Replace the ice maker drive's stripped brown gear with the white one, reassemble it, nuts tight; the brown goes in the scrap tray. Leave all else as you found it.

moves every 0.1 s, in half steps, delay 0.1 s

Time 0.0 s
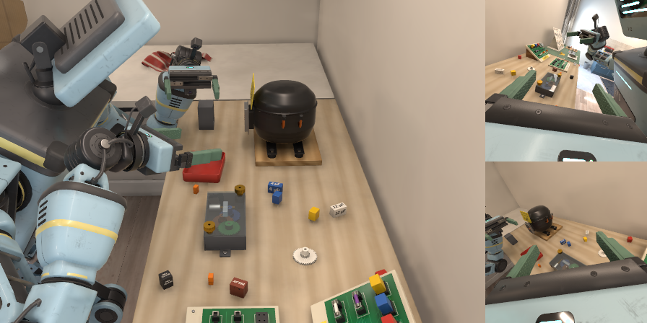C531 R479615456570530565568498427110e430640357 L469628541516507401402492484110e424693594

hold
B498498499
B494493497
B489486494
B484479491
B479473489
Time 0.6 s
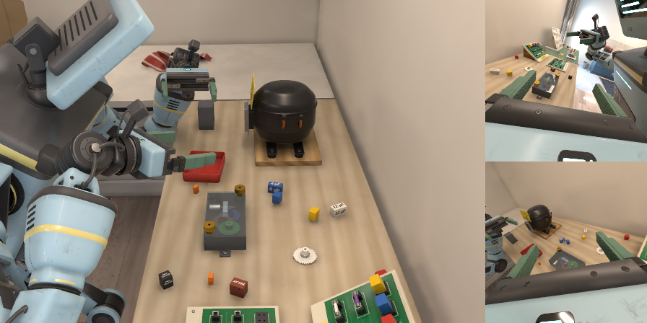C531 R475616452571530564567498426110e426640353 L466628536514507401401492485110e422693590

B476469488
B474468487
B474468486
B474468487
B477471488
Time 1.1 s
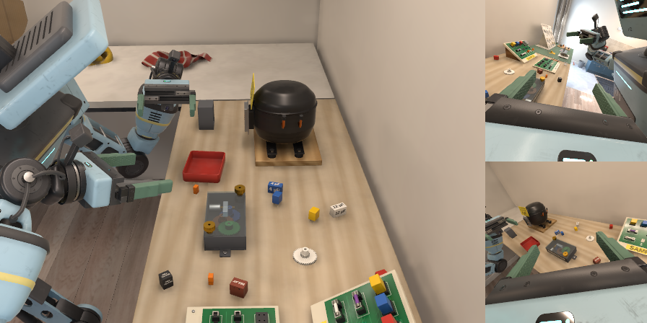C531 R460615432574529561564498423110e405640335 L455628517510507401401492489110e413693572

B480475490
B485481492
B490487494
hold
hold
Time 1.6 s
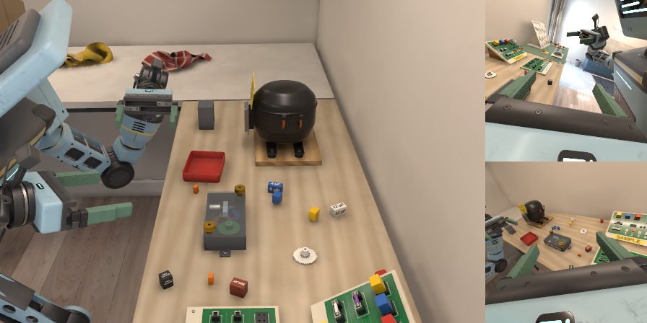C531 R447615417576529558561498421110e389640322 L445628502507507400401492493110e405693559

hold
hold
hold
L507506487510500493460
L520512477522500486460
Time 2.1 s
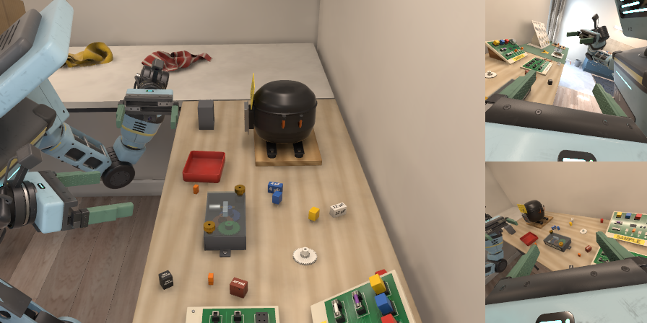C531 R447615417576529558561498421110e389640322 L445628502506508401401492493110e405693559

L530518462532500479460
L535524453538500474460
L538526452544502471473
L540524451546504472500e564440499
L542524450547506474500e568438488
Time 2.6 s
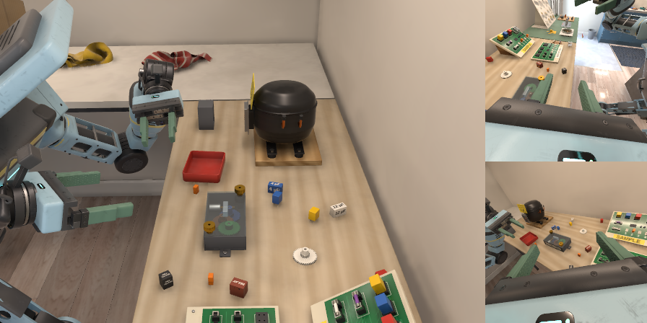C531 R447615417576530558561498421110e389640322 L454634490510539409401517496050e416682562

L541524452547508474500e565438478
L541524452549512473500e563432477
L540524451549514473500e559418484
L541524452548514476500e553412485
L542522454547514478500e550408475
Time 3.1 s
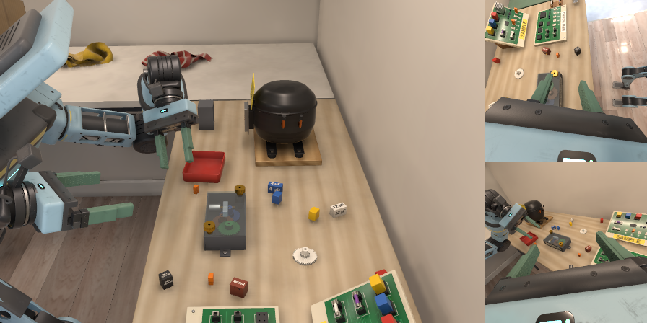C531 R447616417576530558561498421110e389640322 L464640478515570430408536516050e434663558

L540520455546516481500e547410460
L540520455549518482500e543410452
L540520455550518484500e538408443
L538518456546518486500e530414440
L533520463539516489500e522430442
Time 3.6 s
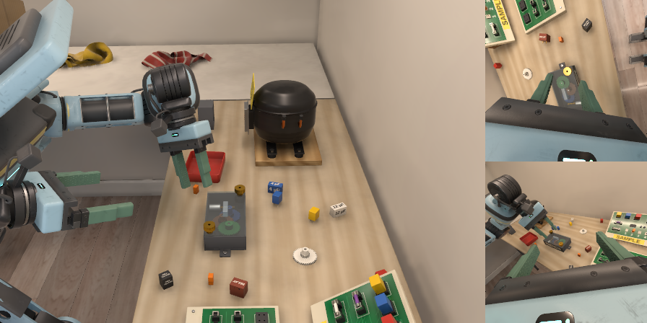C531 R447615417576530558561498421110e389640322 L477646465522593469421535550050e446639547

L526522471532514493500e514448448
L516526483521508496500e506466472
L507526492508504498500e503488487
L503518496e500502500
hold
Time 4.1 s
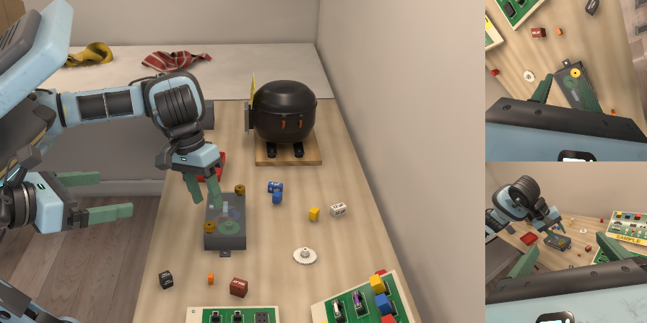C531 R447615417576530558561498421110e389640322 L482653459524596488427527563050e449627536

hold
hold
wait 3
L499506503507518501500
L499512503513538503500
L500518504518556504500
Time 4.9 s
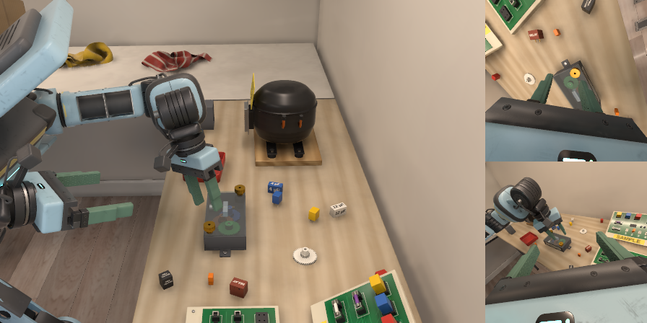C531 R447615417576530558561498421110e389640322 L482654460523597488434524571050e449627536

L498524505521570507500
L499526507521580510500
L499528507520584512500e503494487
L499530507517582512500e502486490
L498532505513576512489e502494490
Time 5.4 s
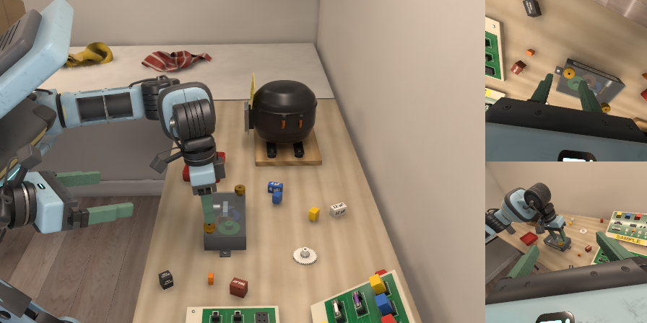C531 R447616417576530558561498421110e389640322 L482661461508600496494505600050e450627533

L498538505510562511500
L500544504506544508500
L501538502502522504500
L500528500
L500516500
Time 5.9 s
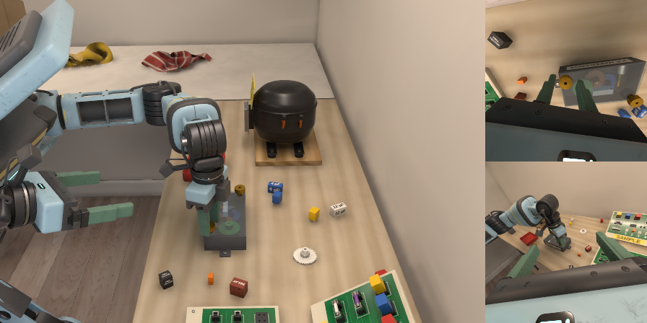C531 R447615417576530558561498421110e389641322 L481671462500600500535500594039e450629531

L500504500500500500480
hold
L500500500
hold
hold
L501500502500500500493
L501500502500500500504
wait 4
L501500502500456500500
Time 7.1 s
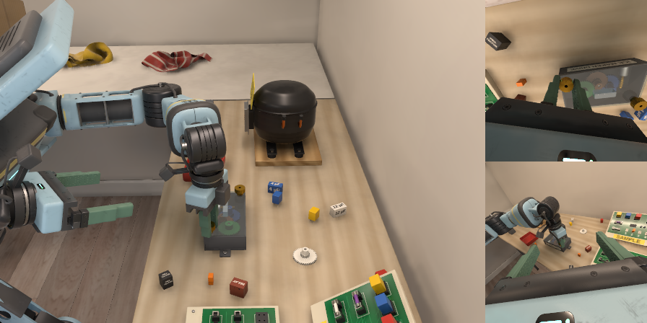C531 R447615417576530558561498421110e389641322 L481672462500600500535500594024e450630531

L501500502500412500500
L503500501500396500500
L503500501500394500500
L503500501500394500500
L503500501501396502500
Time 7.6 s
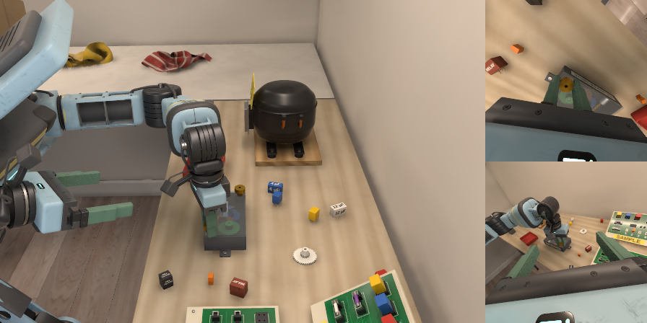C531 R447615417576529558561498421110e389641322 L481672462500600500456500590024e450631531

L503500501501396502500
L504500500502394499500
L504500500502394499500
L504498500502394499500
L504498500500396500500
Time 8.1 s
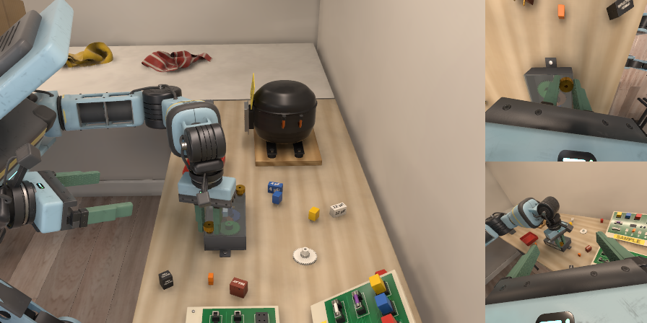C531 R447615417576529558561498421110e389641322 L481672462500600500401500513024e450631531

L504498500500394500500
L505498502500394500500
L505498502500394500500
L505498502500394500500e500494500
L505498502500394500500
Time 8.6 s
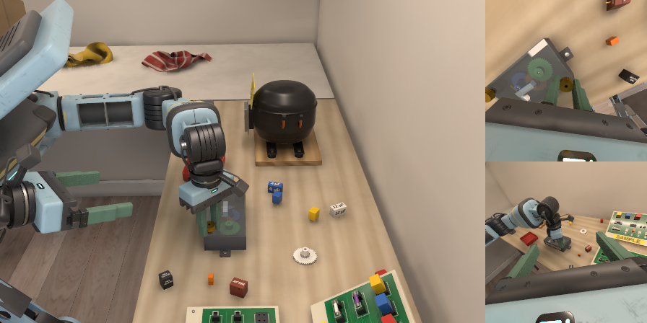C531 R447615417576529558561498421110e389641322 L481672462500600500427500431024e450632531

L505498502502394499500
L506498504502394499500
L506498504500394500500
L506498504500394500500
L504498504502394499500
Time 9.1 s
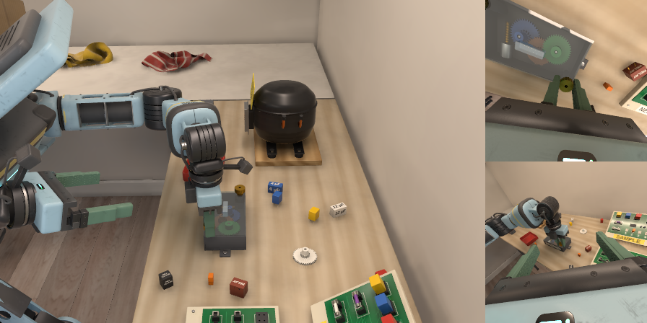C531 R447615417576529558561498421110e389640322 L481672462500600500527500404024e450632531

L504498504502394499500
L504498504502394499500
L504498504502394499500
L504498504503394501500
L503498505503402501500
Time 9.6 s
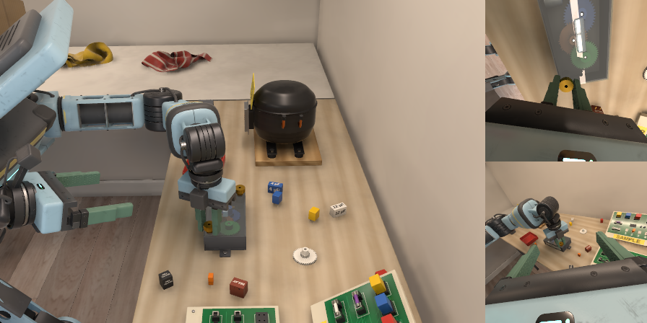C531 R447615417576529558561498421110e389640322 L481672462500600500595500469024e450633531

L502498504502438499500
L502498504500476500500
hold
hold
L502494504502546499510
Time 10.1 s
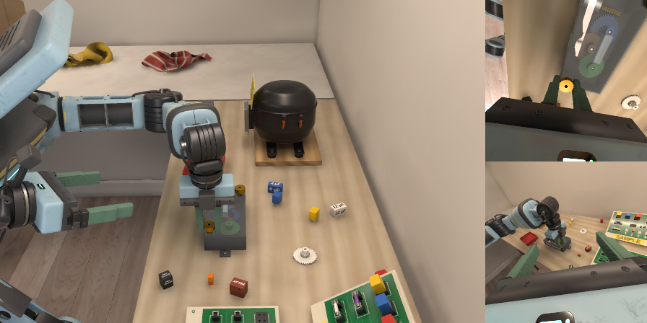C531 R447615417576529558561498421110e389640322 L481672462500600500600500506024e450634531

L504492503502592499509
L503492501500608500500
L499498498500610500500
L499500498500612500500
L500500500500610500500e499490503
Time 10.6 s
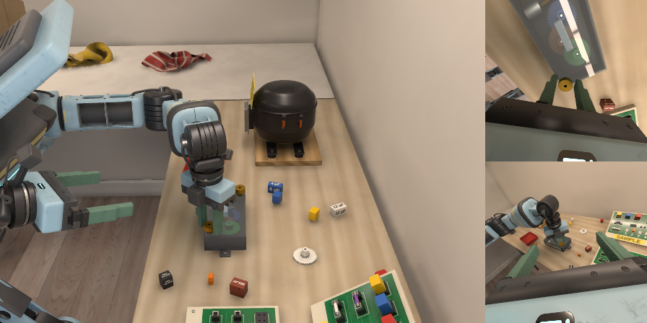C531 R447615417576530558561498421110e389640322 L481671462500600500571500429033e450633531

L500500500500610500500
L498500501500610500500
L498502501500610500500
L500500500498608501500
L502500499498608501500
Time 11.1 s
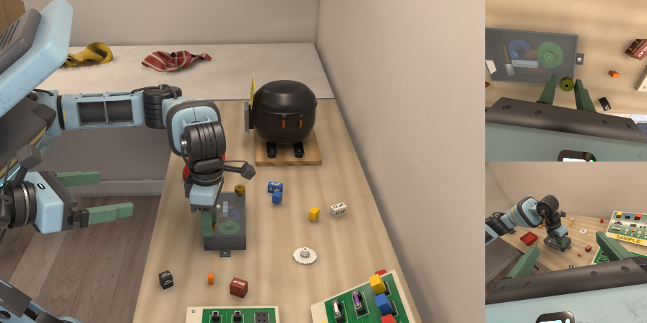C531 R447616417576530558561498421110e389640322 L481671462500600501475501403033e450631531

L502500499499610498500
L500500500499610498500
L498500501500610500500
L500500500500608500500
L500500500500608500500
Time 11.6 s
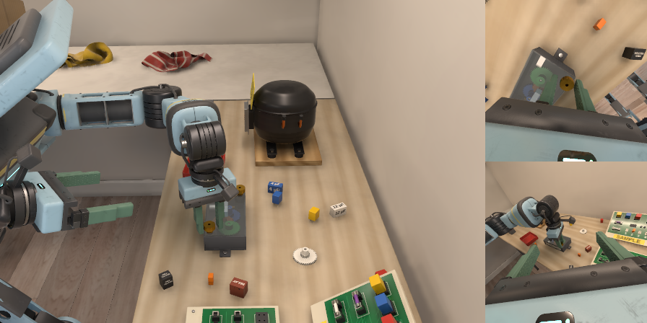C531 R447615417576530558561498421110e389640322 L481671462500600500404500471033e450631531

L500500500500610500500
L500500500500610500500
L500498500500610500500
L500498500500610500500
L500500500500610500500
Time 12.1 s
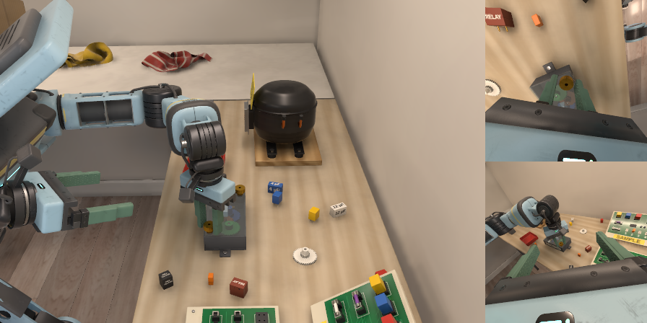C531 R447615417576530558561498421110e389640322 L481671462500600500426500567033e450631531

L500500500500610500500
L500500500500610500500
L500500500500608500500
L500500500500610500500
L500500500500610500500
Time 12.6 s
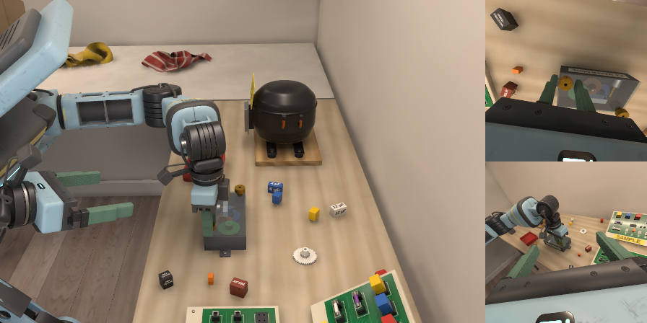C531 R447615417576530558561498421110e389640322 L481671462500600500519500598033e450630531

L500500500500608500500
L500500500500592500488
L500500500500518500500
L502500504500436500500
L502500504500398500500e501494502
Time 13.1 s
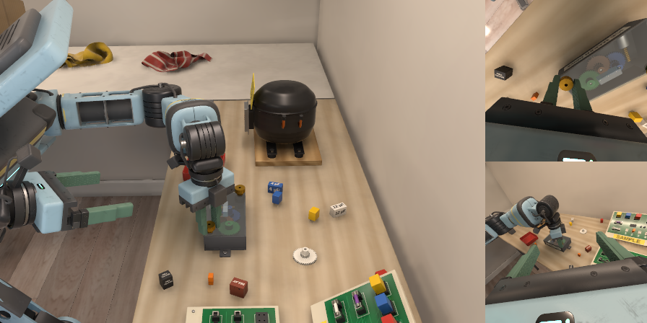C531 R447615417576529558561498421110e389640322 L481671462500600500569500573025e450630531

L501500502501390502495
L501500502501388502500
L501500502500390500500
L501500502502390499500
L501500502502388499500
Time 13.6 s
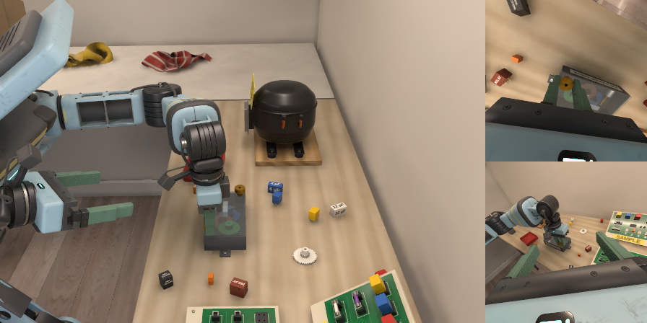C531 R447615417576529558561498421110e389641322 L481671462500600500474500597025e450630531

L501500502500390500500
L501500502500390500500
L503500501500392500500
L503500501500392500500
L503500501500392500500
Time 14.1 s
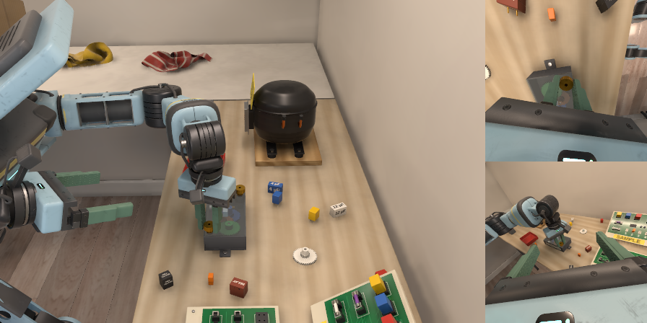C531 R447615417576529558561498421110e389641322 L481671462500600500404500528025e450631531

L503500501501390502500
L503500501501388502500
L503500501500390500500
L503500501502390499500e500492500
L503500501502390499500
